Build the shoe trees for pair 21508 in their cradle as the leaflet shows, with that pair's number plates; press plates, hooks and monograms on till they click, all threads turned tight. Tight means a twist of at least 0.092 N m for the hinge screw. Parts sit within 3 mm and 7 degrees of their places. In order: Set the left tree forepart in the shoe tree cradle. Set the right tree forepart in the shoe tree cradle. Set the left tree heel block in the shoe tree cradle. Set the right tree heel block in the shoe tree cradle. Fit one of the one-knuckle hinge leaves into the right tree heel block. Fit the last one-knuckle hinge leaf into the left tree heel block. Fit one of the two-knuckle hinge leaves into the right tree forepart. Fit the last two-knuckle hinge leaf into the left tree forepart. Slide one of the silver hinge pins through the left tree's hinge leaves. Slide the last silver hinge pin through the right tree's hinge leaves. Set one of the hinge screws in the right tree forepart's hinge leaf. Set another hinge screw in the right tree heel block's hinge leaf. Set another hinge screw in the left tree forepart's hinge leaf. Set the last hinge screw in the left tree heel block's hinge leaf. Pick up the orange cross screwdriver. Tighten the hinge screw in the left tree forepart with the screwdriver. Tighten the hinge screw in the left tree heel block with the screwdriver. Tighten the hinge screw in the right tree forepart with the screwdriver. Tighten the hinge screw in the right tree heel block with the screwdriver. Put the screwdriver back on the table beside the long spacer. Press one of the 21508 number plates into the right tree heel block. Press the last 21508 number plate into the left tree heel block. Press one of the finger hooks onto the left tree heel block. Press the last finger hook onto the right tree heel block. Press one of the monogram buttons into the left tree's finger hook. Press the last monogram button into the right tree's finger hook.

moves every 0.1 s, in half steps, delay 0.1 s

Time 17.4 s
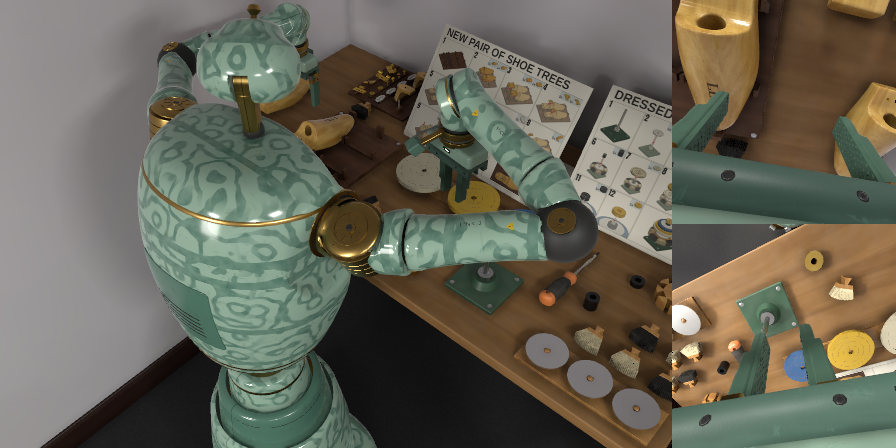C545 R542719485501600500441500581030e573681422 L458756626501600500429501571101e393710596

L440510582
L441510584503500497504
L442512582
L444512578504502499500
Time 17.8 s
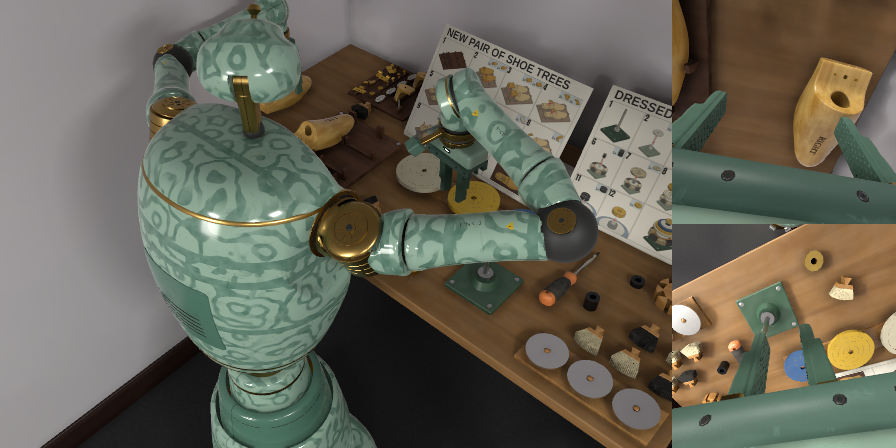C545 R542719485501600500441500581030e573681422 L445758644503600501430501571105e390711595

L453512567
L464508549
L483502526
L497500508
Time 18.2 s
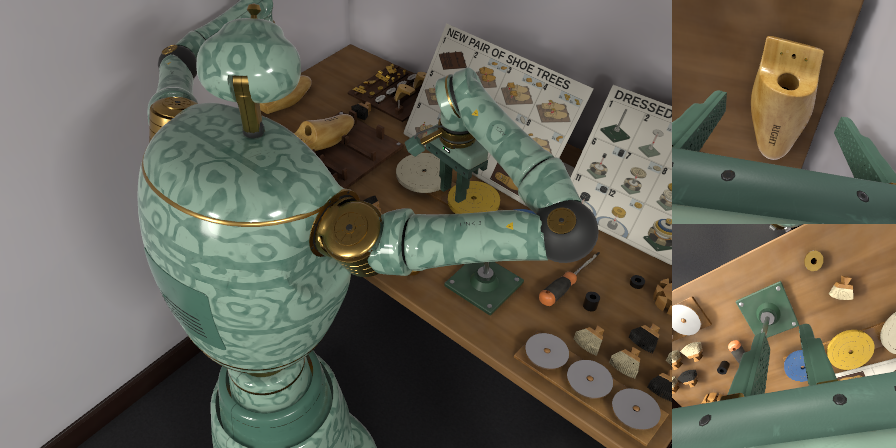C545 R542719485501600500441500581030e573681422 L436760656503600502431500572105e393712596

hold
hold
L512514510501500499500
L526528520
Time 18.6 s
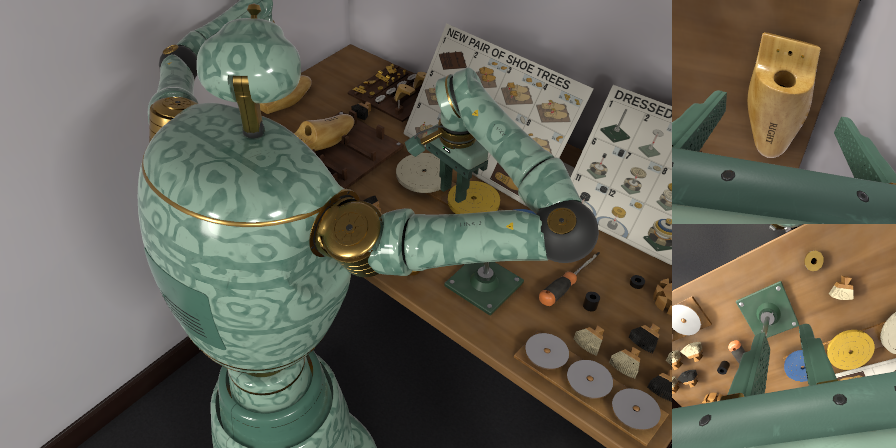C545 R542719485501600500441500581030e573681422 L437761657503600503431500572105e394712596

L525542518
L515548511503500500500
L507556505
L503558503
